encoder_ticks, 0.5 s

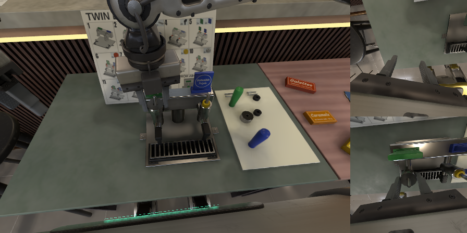R joints 108 13 -98 107 -74 82 -96, 339 18 162, 0 0 -100, 14 -99 0, 40. L joints 95 72 -73 128 -75 106 -142, 321 274 210, 0 0 -100, -35 -94 0, 59. Torso joints 331. Base. Head -6 55. Camera 112 -8 427, 57 -6 -82, -10 -99 0
3279,2192,936,3269,1207,2976,959,40,3130,2863,1215,3502,1196,3253,436,59,331,0,0,2048,1980,2675

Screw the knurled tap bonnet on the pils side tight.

3339,2181,875,3271,1253,2914,1675,36,3129,2864,1214,3503,1194,3251,436,59,332,0,0,2048,1978,2674
